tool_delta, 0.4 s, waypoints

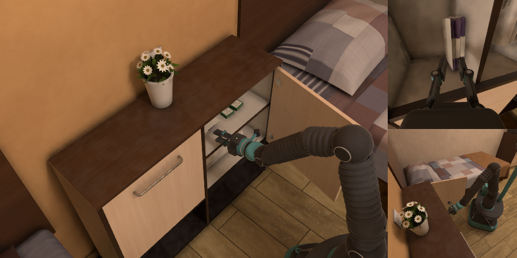R 34 1190 1013, -68 29 67, 21 96 -21, 25. Camera 1263, -4 75 66, 100 5 0

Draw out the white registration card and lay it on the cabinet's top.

R542501558534501500500
